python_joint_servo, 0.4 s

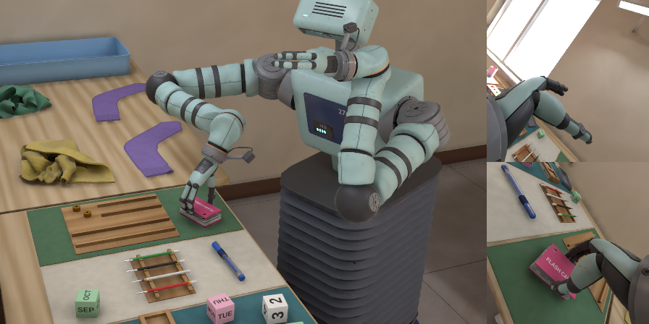R joints 84 61 -68 132 79 -108 125, 494 -123 34, 1 0 -100, 100 -1 1, 51, tips 13 8 105, 18 71 105, 3 71 106. L joints 86 24 -1 143 72 -137 162, 458 77 449, 52 -85 -1, -84 -51 -20, 81, tips 13 10 103, 18 -89 104, 3 -89 105. Torso joints 126. Base. Camera 1491 948 868, -66 -61 -44, -70 72 4
right.servo_j([1.461, 1.060, -1.190, 2.301, 1.374, -1.879, 2.176])
right.gripper.move(0.051)
right.move_thumb(0.013, 0.008, 0.105)
right.move_index(0.018, 0.071, 0.105)
right.move_middle(0.003, 0.071, 0.106)
left.servo_j([1.494, 0.416, -0.013, 2.497, 1.254, -2.389, 2.825])
left.gripper.move(0.081)
left.move_thumb(0.013, 0.010, 0.103)
left.move_index(0.018, -0.089, 0.104)
left.move_middle(0.003, -0.089, 0.105)
torso.move(0.126)
base.move(0.000, 0.000, 0.000)

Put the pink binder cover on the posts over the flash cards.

right.servo_j([1.454, 1.058, -1.193, 2.300, 1.361, -1.876, 2.172])
right.gripper.move(0.035)
right.move_thumb(0.013, 0.015, 0.105)
right.move_index(0.018, 0.068, 0.105)
right.move_middle(0.003, 0.068, 0.105)
